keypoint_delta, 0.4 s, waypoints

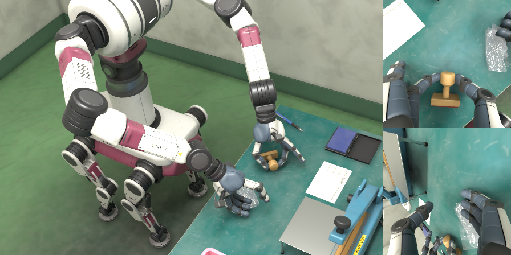R 36 1224 946, 63 77 -14, -75 64 17, 55, tips 0 -37 145, 23 35 147, 0 35 147, -23 35 147. L 106 1240 1103, 8 92 -37, -98 0 -22, 24, tips 0 23 145, 23 -85 142, 0 -19 146, -23 -88 141. Camera 1268, -8 69 72, 99 12 0

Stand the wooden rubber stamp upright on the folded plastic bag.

R500500500496503501503497499t500500500i500500500m500500500r500500500 L497478509518495492489495486t500491497i500505502m500513495r500504502
